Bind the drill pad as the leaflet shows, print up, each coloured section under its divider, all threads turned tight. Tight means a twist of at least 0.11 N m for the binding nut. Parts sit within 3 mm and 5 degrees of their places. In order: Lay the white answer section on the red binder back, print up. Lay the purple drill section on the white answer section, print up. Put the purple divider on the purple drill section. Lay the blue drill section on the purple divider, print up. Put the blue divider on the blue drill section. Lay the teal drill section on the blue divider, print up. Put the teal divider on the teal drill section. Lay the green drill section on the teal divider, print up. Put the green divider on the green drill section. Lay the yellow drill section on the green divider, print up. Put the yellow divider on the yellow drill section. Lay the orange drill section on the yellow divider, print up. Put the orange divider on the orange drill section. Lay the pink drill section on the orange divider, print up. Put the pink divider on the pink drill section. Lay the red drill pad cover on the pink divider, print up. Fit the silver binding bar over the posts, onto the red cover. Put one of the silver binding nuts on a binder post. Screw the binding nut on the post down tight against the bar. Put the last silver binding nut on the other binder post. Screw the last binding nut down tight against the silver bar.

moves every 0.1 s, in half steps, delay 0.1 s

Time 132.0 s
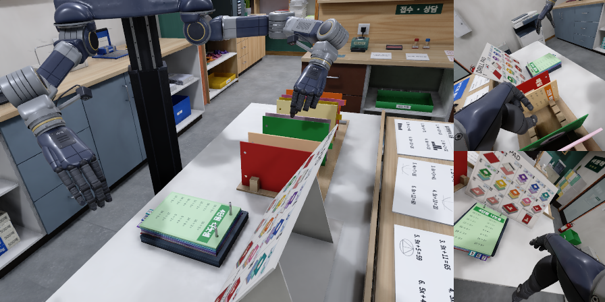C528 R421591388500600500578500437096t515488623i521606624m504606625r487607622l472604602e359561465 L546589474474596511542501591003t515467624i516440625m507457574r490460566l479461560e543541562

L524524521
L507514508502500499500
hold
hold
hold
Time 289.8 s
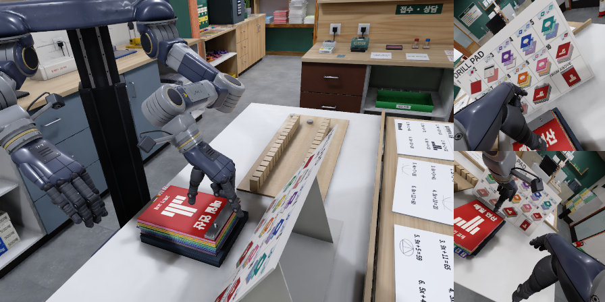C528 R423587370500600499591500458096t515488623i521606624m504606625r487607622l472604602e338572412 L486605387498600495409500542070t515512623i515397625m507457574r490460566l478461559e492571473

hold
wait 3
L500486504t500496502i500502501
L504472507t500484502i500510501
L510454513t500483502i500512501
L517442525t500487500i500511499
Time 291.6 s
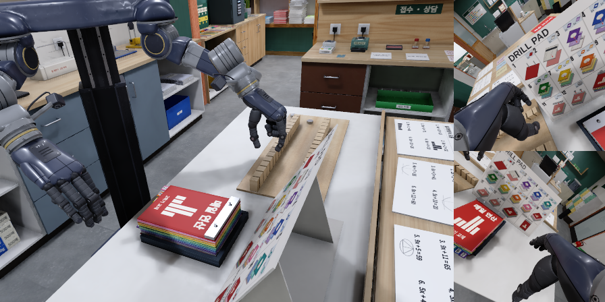C528 R423587370500600499591500458096t515488623i521606624m504606625r487607622l472604602e338572412 L523592434498600494409500541016t515476624i516432625m506457573r490459565l478461559e507576518

L571500616502492499500t499503501i499496501m500500501r500500501e482514596
L569502617502482496500l500500501e476514586
L565506618501468495500e471516573
L559512621502456492500t500501500e468516560
L556518623504444491500i500499500e468518549
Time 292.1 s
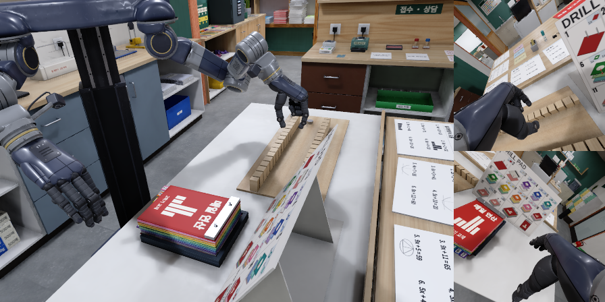C528 R423587370500600499591500458096t515488623i521606624m504606625r487607622l472604602e339572412 L542593466503600496402504520021t515479625i515428626m506457574r490460566l478461560e499581542

L554522624504438491500e469518539
L552528625504434491500e470518532
L552534627503430494500e472516523
L547538628501428497500e477514516
L546538629499426498500e484512509
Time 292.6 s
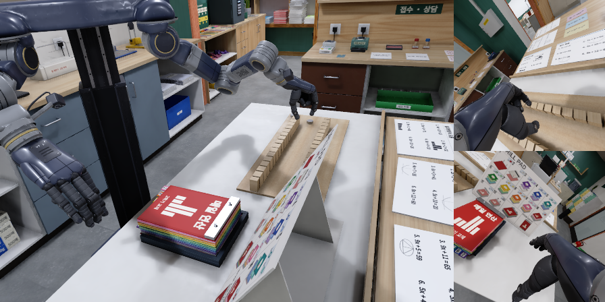C528 R423587370500600499591500458096t515488623i521606624m504606625r487607622l472604602e339572412 L557602500509600502409509459021t515478624i515428626m506457574r490460566l478461560e491585551

L544538630499424498500e492506502
L542540631498422501500e502500496
L538540628495418503500e514492489
L536538620493418504500e525484483
L531536605493422504500e535476477
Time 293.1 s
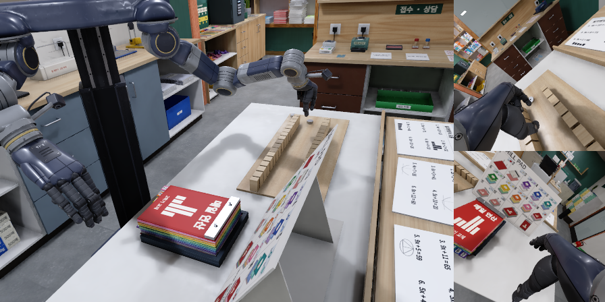C528 R423587370500600499591500458096t515488623i521606624m504606625r487607622l472604602e339572412 L568613535504600503461504408021t515478624i515428626m506457574r490460566l478461560e492585550

L524538588494428506500e539472472
L518534566495442503500e536472474
L513528546497460502500
L507522528498478501500
L502518515
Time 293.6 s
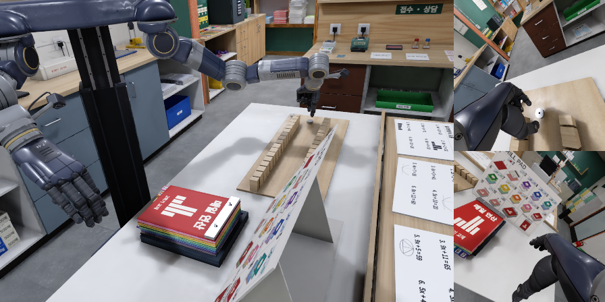C528 R423587370500600499591500458096t515488623i521606624m504606625r487607622l472604602e338572412 L573623552499600500506500400021t515478624i515428626m506457574r490460566l478461560e499579545

L500512507502498499500
L498508504
hold
hold
hold
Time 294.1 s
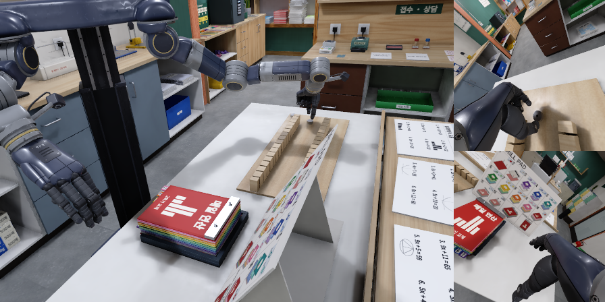C528 R423587370500600499591500458096t515488623i521606624m504606625r487607622l472604602e338572412 L573625552500600500507500400021t515478624i515428626m506457574r490460566l478461560e499579544

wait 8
L497498499
hold
hold
hold
L498502501499502498500
L497508499499504498500
L496518500500504500500
L497524499500504500500
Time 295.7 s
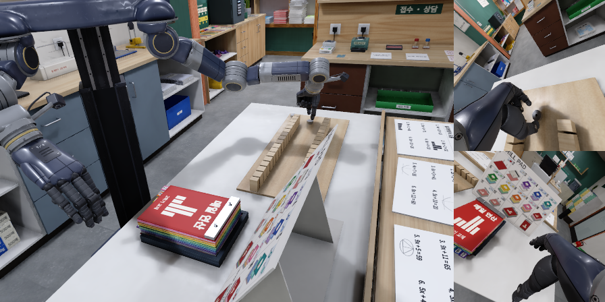C528 R423587370500600499591500458096t515488623i521606624m504606625r487607622l472604602e338572412 L573626552500600500505500400021t515478624i515428626m506457574r490460566l478461560e498581544

L497524499500504500500
L498520501
L498512501
L498504501
L497500502
